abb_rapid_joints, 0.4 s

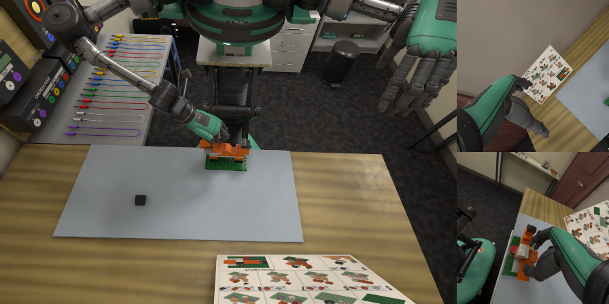R joints 73 57 -89 117 97 -49 -21, 351 -64 162, -18 5 -98, 24 97 1, 43, tips 16 18 124, 24 76 125, 7 76 125, -10 41 62, -21 40 57. L joints 81 61 -37 109 79 -99 25, 458 261 486, 0 0 -100, -97 25 0, 96, tips 15 12 123, 21 -106 124, 4 -106 125, -13 -107 122, -28 -104 102. Torso joints 344. Base. Camera 773 -18 739, -53 1 -85, -3 100 3
T_ROB_R: MoveAbsJ [73.3,56.7,-89.2,117.0,97.3,-48.7,-21.4], vmax, fine, tool0;
T_ROB_R: g_MoveTo 43.0;
T_ROB_R: Set_thumb [15.7,17.7,123.9];
T_ROB_R: Set_index [24.1,75.6,125.1];
T_ROB_R: Set_middle [6.7,75.8,125.3];
T_ROB_R: Set_ring [-9.8,40.5,61.9];
T_ROB_R: Set_little [-21.5,39.8,57.0];
T_ROB_L: MoveAbsJ [80.6,60.5,-37.3,108.9,79.5,-99.5,25.5], vmax, fine, tool0;
T_ROB_L: g_MoveTo 96.0;
T_ROB_L: Set_thumb [15.1,12.0,123.1];
T_ROB_L: Set_index [21.1,-105.7,124.2];
T_ROB_L: Set_middle [4.0,-106.2,125.3];
T_ROB_L: Set_ring [-12.5,-106.9,121.6];
T_ROB_L: Set_little [-28.1,-104.4,102.2];
Set_torso [343.8];
Set_base [0.0,0.0,0.0];

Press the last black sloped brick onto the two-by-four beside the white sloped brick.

T_ROB_R: MoveAbsJ [73.3,62.9,-90.6,123.8,78.7,-42.4,4.6], vmax, fine, tool0;
T_ROB_R: g_MoveTo 42.6;
T_ROB_R: Set_thumb [16.0,17.0,123.9];
T_ROB_R: Set_index [24.1,75.4,125.0];
T_ROB_R: Set_middle [6.7,75.9,125.2];
T_ROB_R: Set_ring [-9.8,40.5,65.4];
T_ROB_R: Set_little [-21.2,39.6,58.5];
T_ROB_L: MoveAbsJ [80.4,60.6,-37.3,108.9,79.4,-99.3,25.5], vmax, fine, tool0;
Set_torso [344.6];
Set_base [-0.1,0.1,0.0];
